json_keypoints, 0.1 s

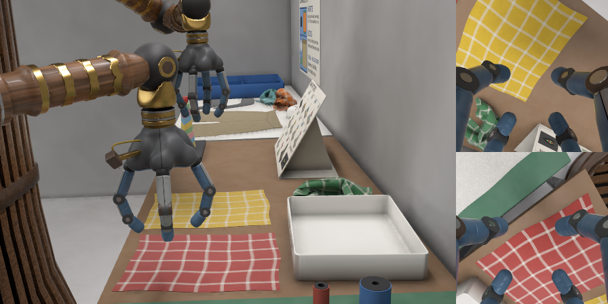R 420 -331 159, 0 0 -100, -17 99 0, 85, tips 0 -52 179, 51 0 179, 0 52 179, -52 0 179. L 440 200 270, 0 1 -100, -98 18 0, 71, tips 0 46 184, 50 0 185, 0 -44 183, -46 0 184. Base. Camera 589 -1220 522, -5 97 -26, 100 5 -4
{"right": {"points": [419.4, -330.1, 279.4, 428.9, -382.1, 159.6, 411.0, -278.9, 159.2], "thumb": [0.0, -52.2, 178.7], "index": [51.5, -0.5, 178.5], "middle": [0.2, 52.2, 178.8], "ring": [-52.1, 0.3, 178.6]}, "left": {"points": [439.6, 199.3, 389.8, 395.3, 208.3, 269.7, 484.7, 191.8, 269.9], "thumb": [0.0, 46.2, 183.9], "index": [50.0, -0.2, 185.0], "middle": [0.0, -44.4, 183.4], "ring": [-45.9, 0.5, 184.2]}, "base": [0.0, 0.0, 0.000]}

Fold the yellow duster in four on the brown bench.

{"right": {"points": [419.4, -330.2, 279.4, 428.9, -382.1, 159.6, 411.0, -279.0, 159.2], "thumb": [0.0, -52.1, 178.7], "index": [51.7, -0.4, 178.6], "middle": [0.3, 52.3, 178.7], "ring": [-52.4, 0.8, 178.7]}, "left": {"points": [439.5, 199.3, 389.8, 343.6, 217.9, 269.6, 536.3, 182.2, 270.0], "thumb": [0.0, 99.7, 182.3], "index": [139.5, -0.2, 163.2], "middle": [0.0, -104.2, 180.8], "ring": [-136.8, 0.5, 164.7]}, "base": [0.0, -0.1, -0.001]}
